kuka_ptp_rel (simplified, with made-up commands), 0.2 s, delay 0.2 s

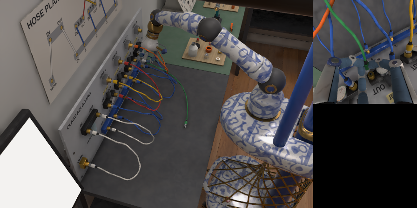R joints -13 53 -35 67 51 70 -81, 675 31 972, 13 32 -94, 59 73 34, 7, tips 0 -10 130, 7 12 132, -9 -4 130. Torso joints 551. Base. Camera -54 1099 2029, 36 -59 -72, -86 -52 -1

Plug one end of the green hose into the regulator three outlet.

GRIP(0.0)
